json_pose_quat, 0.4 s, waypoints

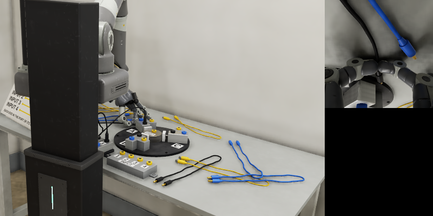R 523 85 5, 0 -31 -95, 99 -11 4, 0, tips 0 -13 157, 30 123 159, 0 7 160, -30 105 171. Base. Camera -1023 -729 636, 88 38 -30, 41 -91 6
{"arm": {"position": [0.523, 0.085, 0.005], "rotation": [0.120, 0.739, 0.655, -0.104], "gripper": 0.000, "thumb": [0.000, -0.013, 0.157], "index": [0.030, 0.123, 0.159], "middle": [0.000, 0.007, 0.160], "ring": [-0.030, 0.105, 0.171]}, "base": [0.000, 0.000, 0.000]}

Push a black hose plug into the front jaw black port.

{"arm": {"position": [0.549, 0.081, 0.008], "rotation": [0.137, 0.630, 0.760, -0.084], "thumb": [0.000, 0.003, 0.147], "index": [0.030, 0.110, 0.170], "middle": [0.000, -0.019, 0.140], "ring": [-0.030, 0.097, 0.176]}}
